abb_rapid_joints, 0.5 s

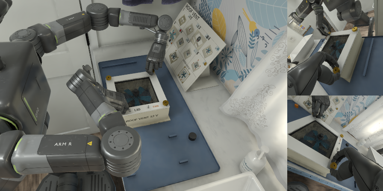R joints 91 9 -95 126 53 -100 111, 322 49 111, -1 1 -100, 100 7 -1, 16, tips 15 31 124, 24 63 125, 6 63 125, -10 42 56, -22 42 51. L joints 89 43 -92 58 127 -96 -103, 503 289 111, 0 -1 -100, 48 88 -1, 16, tips 15 -32 124, 24 -62 125, 7 -64 125, -10 -43 56, -22 -42 51. Torso joints 347. Base. Camera 354 -525 822, 9 67 -74, 99 -12 2
T_ROB_R: MoveAbsJ [90.9,8.9,-94.6,126.3,53.4,-100.2,111.5], vmax, fine, tool0;
T_ROB_R: g_MoveTo 16.5;
T_ROB_R: Set_thumb [15.4,31.2,123.5];
T_ROB_R: Set_index [24.1,62.6,124.9];
T_ROB_R: Set_middle [6.2,62.7,124.9];
T_ROB_R: Set_ring [-9.7,42.5,56.0];
T_ROB_R: Set_little [-21.8,41.7,51.1];
T_ROB_L: MoveAbsJ [89.4,42.7,-92.1,57.5,127.2,-95.7,-103.4], vmax, fine, tool0;
T_ROB_L: g_MoveTo 16.2;
T_ROB_L: Set_thumb [15.4,-31.9,123.8];
T_ROB_L: Set_index [24.2,-61.8,125.0];
T_ROB_L: Set_middle [6.6,-64.3,124.6];
T_ROB_L: Set_ring [-10.4,-43.0,55.8];
T_ROB_L: Set_little [-21.9,-41.7,51.2];
Set_torso [346.8];
Set_base [0.0,0.0,0.0];

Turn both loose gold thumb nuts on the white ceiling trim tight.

T_ROB_R: MoveAbsJ [96.3,-6.9,-98.2,104.9,82.6,-115.7,162.8], vmax, fine, tool0;
T_ROB_R: g_MoveTo 1.5;
T_ROB_R: Set_thumb [16.9,41.8,120.5];
T_ROB_R: Set_index [22.9,56.7,123.3];
T_ROB_R: Set_middle [5.8,58.5,123.6];
T_ROB_R: Set_ring [-9.8,42.7,55.7];
T_ROB_R: Set_little [-21.3,41.5,51.4];
T_ROB_L: MoveAbsJ [96.3,25.8,-110.5,46.3,119.6,-115.1,-157.8], vmax, fine, tool0;
T_ROB_L: g_MoveTo 1.7;
T_ROB_L: Set_thumb [14.5,-43.9,120.1];
T_ROB_L: Set_index [23.0,-55.3,123.1];
T_ROB_L: Set_middle [6.4,-58.0,122.4];
T_ROB_L: Set_ring [-10.6,-43.4,55.6];
T_ROB_L: Set_little [-21.2,-40.8,52.0];
